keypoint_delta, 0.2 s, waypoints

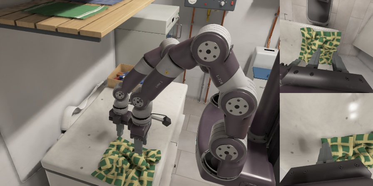R -77 762 822, -3 99 -10, 92 -1 -39, 0. L 18 640 621, 0 100 -1, -33 0 -94, 40. Base. Camera 812, 1 54 84, 100 -2 0

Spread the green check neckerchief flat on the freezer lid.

R502503496467501517534500486 L500500500 B500500500
